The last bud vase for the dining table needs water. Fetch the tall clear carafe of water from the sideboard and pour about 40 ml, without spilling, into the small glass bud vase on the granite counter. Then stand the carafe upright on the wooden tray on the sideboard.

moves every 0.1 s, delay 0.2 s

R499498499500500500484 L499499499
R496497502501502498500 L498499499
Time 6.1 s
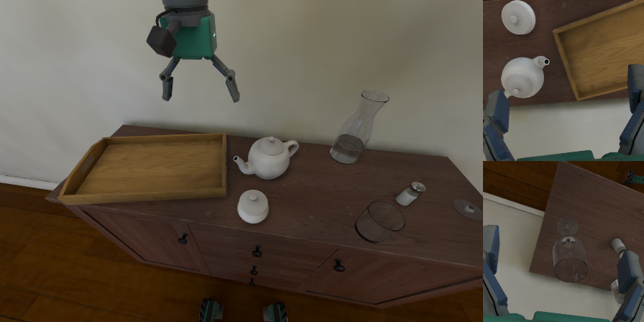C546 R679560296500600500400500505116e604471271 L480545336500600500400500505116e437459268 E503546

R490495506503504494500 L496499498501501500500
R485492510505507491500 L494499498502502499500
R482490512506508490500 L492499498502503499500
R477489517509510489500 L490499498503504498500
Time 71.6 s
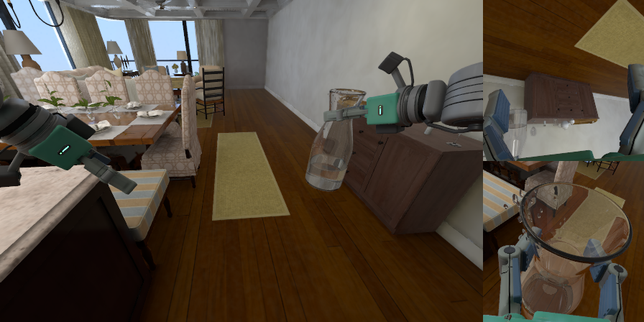C531 R558533359453535581587501550053e642502256 L437554327534585540424499565116e368477241 E500530

hold
B504500499
B507501498
B513500496
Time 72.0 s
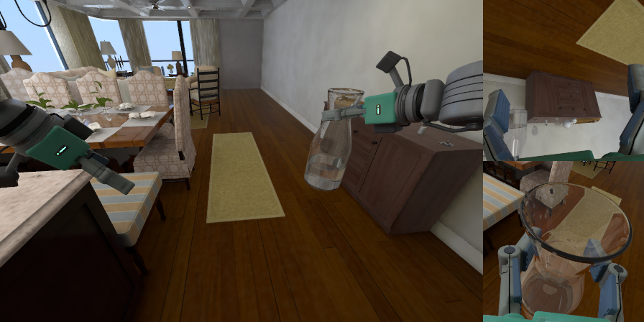C530 R557533359453534581587501550053e641501257 L436554327534585540424499565116e367478241 E500530

B517500495
B522500493
B527501492
B531501491
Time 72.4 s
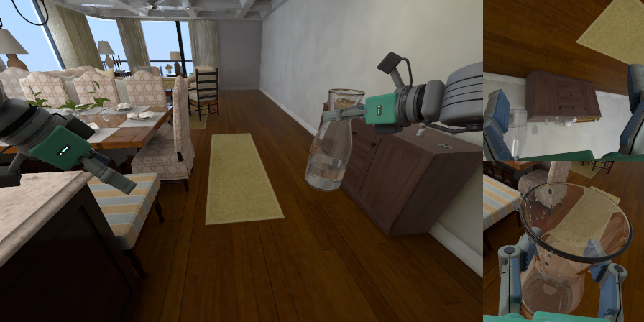C530 R558533360453535581587500550053e644502257 L437555327535585540424500565116e370477243 E500530

B535502490
B539503489
B543503487
B547502486
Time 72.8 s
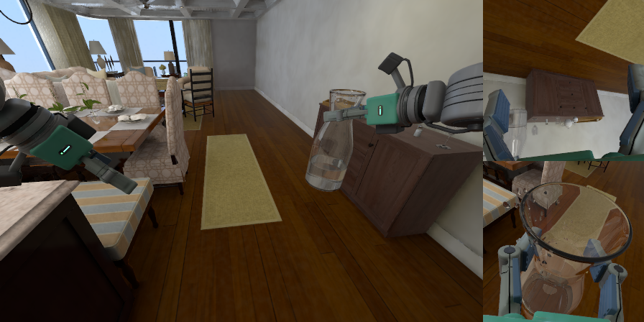C530 R558533360453535581587501550053e643502257 L437554327534585540424499565116e370477243 E500530

B551502485
B554502484
B557502483
B561502482
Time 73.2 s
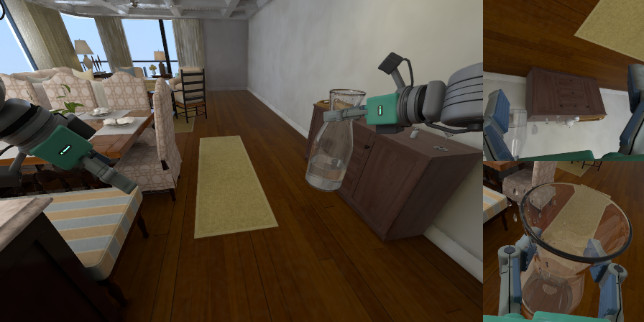C530 R558533360453535581587500550053e644502257 L437555327534585540424500565116e370477243 E500530

B564502481
B566503481
B568503480
B571503479
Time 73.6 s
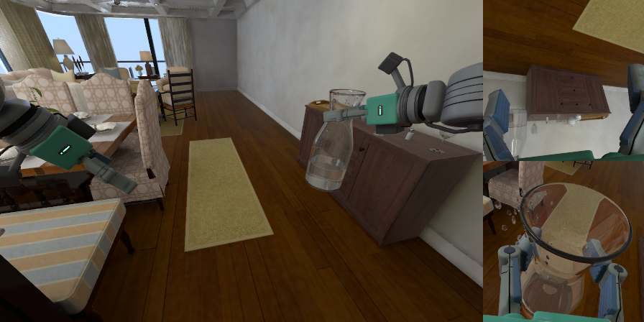C530 R558533360453535581587500550053e644502257 L437554327534585540424500565116e370477243 E500530

B573502478
B575502478
B576502478
B577503477
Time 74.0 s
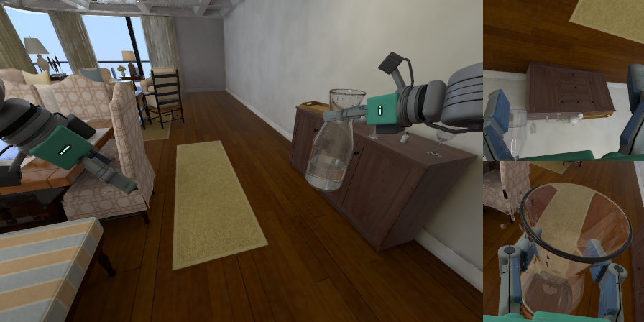C530 R558533360453535581587500550053e644502257 L437555327534585540424500565116e370477243 E500530

B578503477
B578503477
B579503477
B579503476
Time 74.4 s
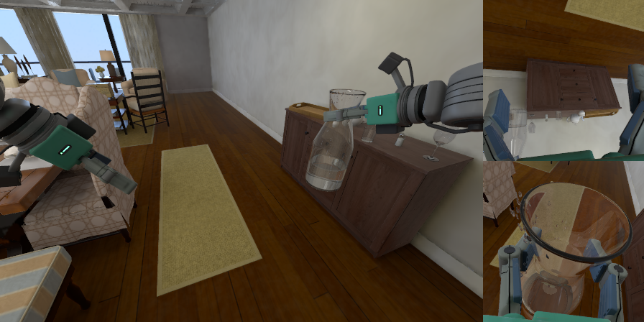C530 R558533360453535581587500550053e644502257 L437555327534585540424500565116e370477242 E500530

B579502476
B578502477
B578502477
B577503477
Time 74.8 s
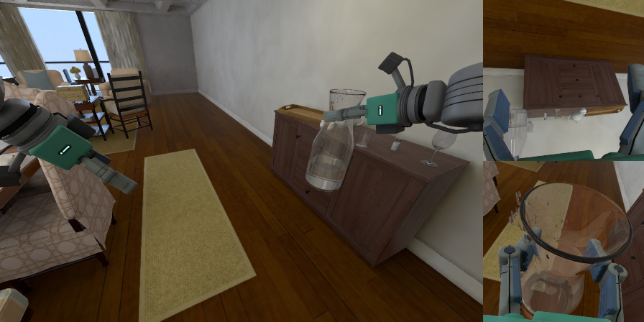C530 R558533360453535581587500550053e644502256 L437555327534585540424500565116e370477242 E500530

B575503478
B574503478
B572502479
B570502479
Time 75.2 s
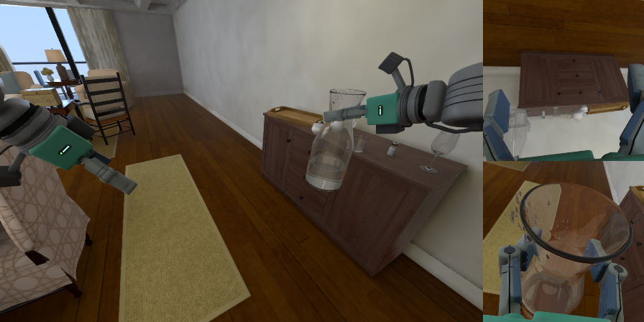C530 R558533359453535581587500550053e644502256 L437555327534585540424500565116e370477242 E500530

B567503480
B565503481
B562502482
B559502482
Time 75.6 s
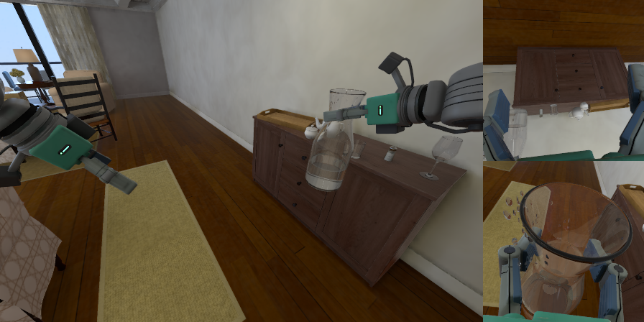C530 R558533359453535581587500550053e644502256 L437555327534585540424500565116e370477242 E500530

B556502483
B553502484
B549502486
B546502487
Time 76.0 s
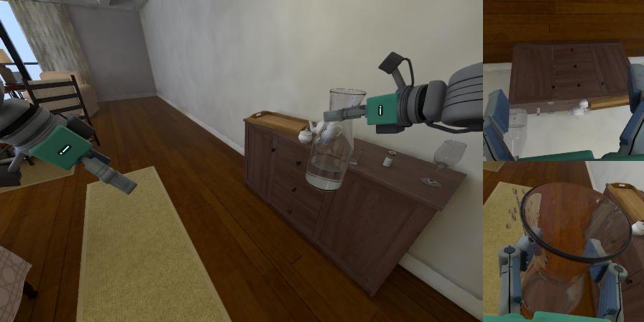C530 R558533359453535581587500550053e644502256 L437555327534585540424500565116e370477242 E500530

B542502488
B538502489
B533502490
B530503490
